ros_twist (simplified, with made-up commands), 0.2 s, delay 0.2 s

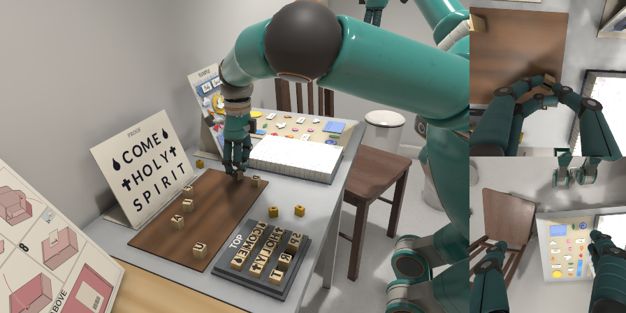R 328 -216 1043, 0 0 -100, 0 100 0, 126, tips 0 -75 146, 12 74 147, -12 74 147. L 526 234 818, 0 0 -100, 3 -100 0, 0, tips 0 14 146, 12 -14 147, -12 10 131. Base. Camera 195 842 1223, 43 -77 -47, -88 -47 -4

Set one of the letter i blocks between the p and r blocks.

right_twist: {linear: {x: 0.000, y: 0.000, z: 0.000}, angular: {x: 0.00, y: 0.00, z: 0.00}}
right_gripper: {position: 0.126}
right_thumb: {thumb_x: 0.000, thumb_y: 0.000, thumb_z: 0.000}
right_index: {index_x: 0.000, index_y: 0.000, index_z: 0.000}
right_middle: {middle_x: 0.000, middle_y: 0.000, middle_z: 0.000}
left_twist: {linear: {x: -0.058, y: 0.060, z: 0.040}, angular: {x: 0.00, y: -0.01, z: -0.34}}
left_gripper: {position: 0.001}
left_thumb: {thumb_x: 0.000, thumb_y: 0.000, thumb_z: 0.000}
left_index: {index_x: 0.000, index_y: 0.000, index_z: 0.000}
left_middle: {middle_x: 0.000, middle_y: 0.000, middle_z: 0.000}
cmd_vel: {linear: {x: 0.000, y: 0.000}, angular: {z: 0.00}}
